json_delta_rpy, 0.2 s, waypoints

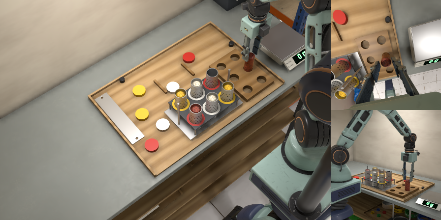R 456 -203 122, 0 0 -100, -1 -100 0, 42. Base. Camera -191 656 1286, 46 -32 -83, -62 -78 -5

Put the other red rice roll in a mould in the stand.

{"arm": {"position": {"x": -0.2, "y": 0.0, "z": 0.2}, "grip": 0.23}, "base": {"forward": -0.1, "left": 0.1, "turn_left": 0.0}}
